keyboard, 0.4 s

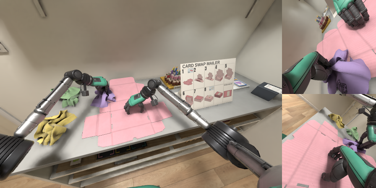R -27 471 370, 1 100 2, -100 1 -9, 64, tips 14 11 125, 21 90 125, 4 92 125, -12 89 122, -28 89 109. L -250 419 507, -13 93 33, -86 6 -50, 0, tips 15 -47 122, 23 -56 127, 3 -51 125, -12 -47 122, -27 -49 109. Base. Head -6 33. Camera 488, 1 66 75, 100 -2 0

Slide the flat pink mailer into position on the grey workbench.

R> a10 r42 w8 e4 j1 x64 thumb 4 46 -16 index -1 -28 -7 middle 0 -18 -4 ring 0 -6 0 little 0 -7 0 L> f20 w1
